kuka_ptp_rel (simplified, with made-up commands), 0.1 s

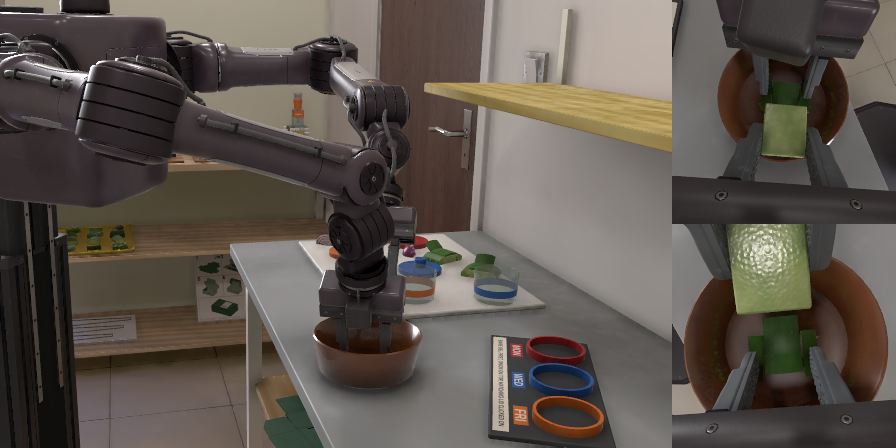R joints 91 33 -108 89 -56 14 53, 513 -69 43, -3 36 -93, 100 9 0, 46. L joints 92 34 -101 97 -53 11 71, 507 1 111, 4 -49 -87, -100 -9 0, 37. Torso joints 700. Base. Camera 732 -1066 490, -25 94 -25, 96 26 2

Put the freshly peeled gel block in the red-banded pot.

R: PTP_REL {A1 0.50, A2 0.15, A3 0.33, A4 0.40, A5 -0.53, A6 0.19, A7 0.30}
L: PTP_REL {A1 0.66, A2 0.76, A3 -0.11, A4 0.64, A5 -1.32, A6 0.29, A7 -0.03}
L: GRIP(32.5)
